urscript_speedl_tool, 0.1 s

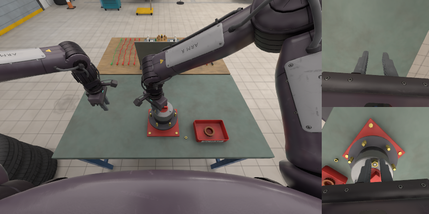R -25 503 328, 1 100 0, -73 0 68, 18. L -286 493 350, 0 100 0, 9 0 -100, 30. Base. Head 0 55. Camera 685, 0 82 57, 100 0 0

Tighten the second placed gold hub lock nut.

speedl(in_tool([0.000, 0.000, 0.000, 0.00, 0.00, 0.00]), a=5) # right
rq_move(255) # right
speedl(in_tool([0.000, 0.000, 0.000, 0.00, 0.00, 0.00]), a=5) # left
rq_move(185) # left
set_base([0.000, 0.000, 0.00])
set_head([0.00, 0.00])
